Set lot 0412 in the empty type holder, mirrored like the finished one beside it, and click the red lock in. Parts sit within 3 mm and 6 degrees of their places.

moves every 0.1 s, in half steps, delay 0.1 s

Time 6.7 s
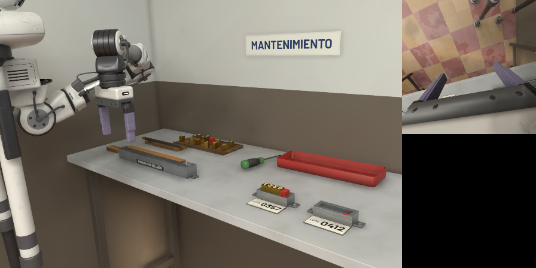C515 R446560481500600499433501574110e447522570

hold
B502498500
B507493500
B515487500
B523480500
B530474500
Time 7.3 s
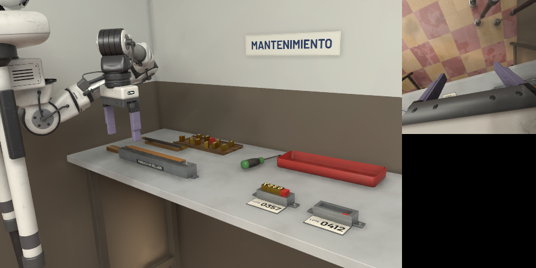C515 R451559481500600499433501574110e451522570

B535468500
B540464500
B543461500
B546459500
B547458500
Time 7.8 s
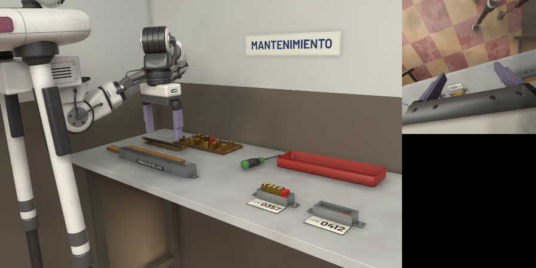C515 R478560482500600499433501574110e477522570

B546458500
B545459500
B542462500
B538466500
B533471500
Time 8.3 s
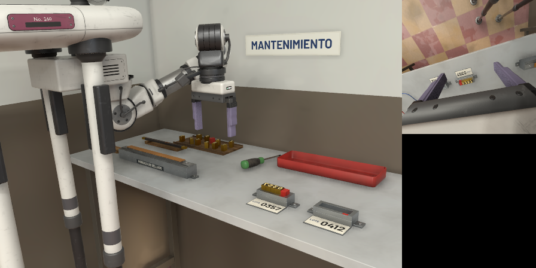C515 R510560482500600499433501574110e509522570

B527476500
B520482500
B512488500
hold
hold
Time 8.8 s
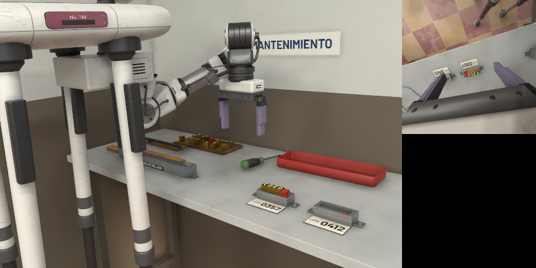C515 R525560482500600499433500574110e526522570

hold
hold
hold
hold
hold
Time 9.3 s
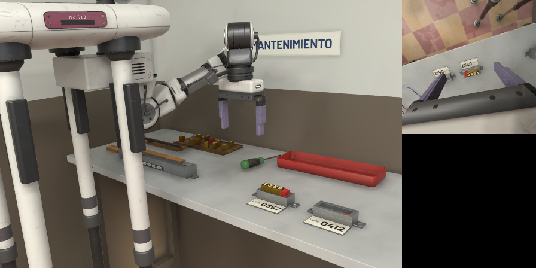C515 R525560482500600499433501574110e526522570

R500504521500500500460
R501510544500498500460
R503514572500496500460
R504518591500496500500e437506590
R505522608500496500500e419510603
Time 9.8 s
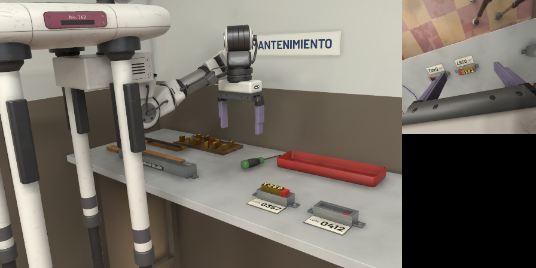C515 R525562492500600499432501573106e523525578

R504524618502494501460e404510604
R504524625500494500460e391516598
R502524624500494500464e379510589
R500524623e376516577
R500524625502496501500e370508563
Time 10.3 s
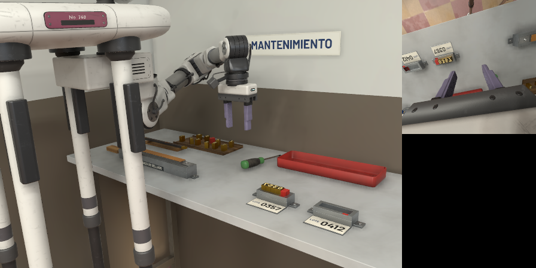C515 R526568524501600499428501570052e496528605

R500522625501494502500e369508552
R496522624502494501500e372502536
R494522624502494501500e377506527
R491522625e390520519
R491524625500496500500e393510507
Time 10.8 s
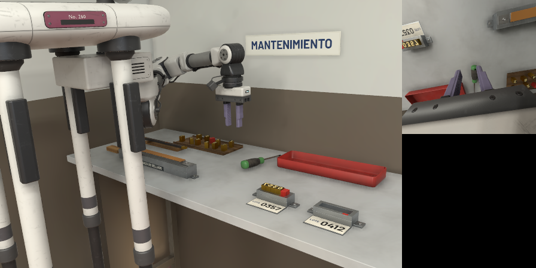C515 R525574557500600499425501566034e463530617

R488524624500494500500e402504500
R486522623502494501500e415514499
R486522623502494501500e434528499
R484526623e442532497
R482526622502494501500
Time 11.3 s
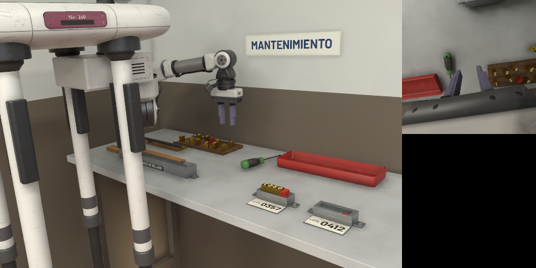C515 R522580589500600499422500563034e439535618

R482524622
R482524622500494500500
R482526622500494500500
R482528622502494499500
R482528622502494499500
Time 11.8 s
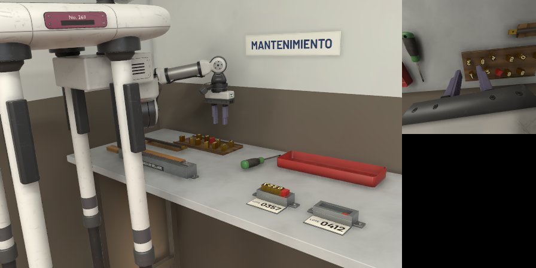C515 R517587622500600499419501559034e428542617

R483526618502494501500
R486524607
R490520589502496501500
R494514569
R498510549
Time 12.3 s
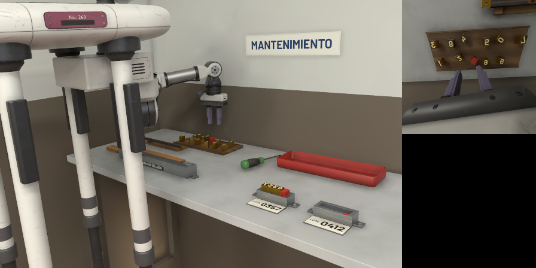C515 R512593649500600500417500555034e428546617

R500508529500498500500
R502504515
hold
hold
R500500500
hold
